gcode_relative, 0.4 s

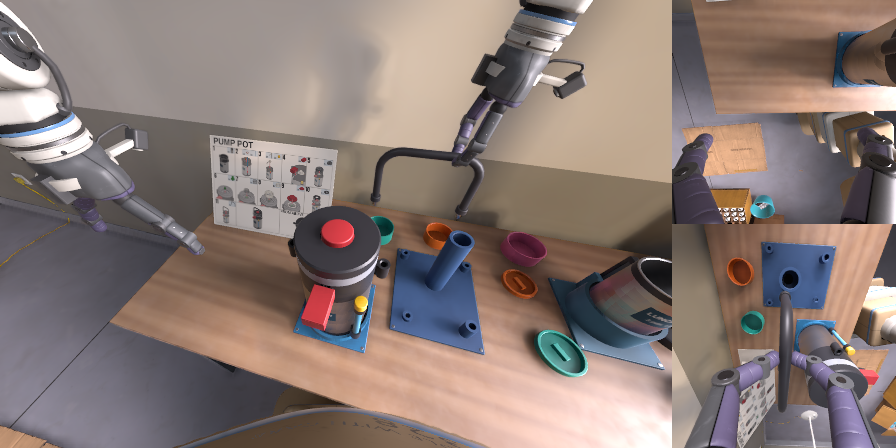R 450 -204 396, 4 15 -99, -97 25 0, 8, tips 0 -11 145, 0 13 146. L 317 291 329, 0 0 -100, -24 -97 0, 126, tips 0 89 137, 0 -88 138. Base. Camera 102 1 593, 68 0 -73, 1 -100 0

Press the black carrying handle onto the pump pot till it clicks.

T1 G91 G1 X-14.0 Y93.9 Z10.7 A0.3 B0.1 C-0.7 S0.0
T2 G91 G1 X0.1 Y0.3 Z-0.1
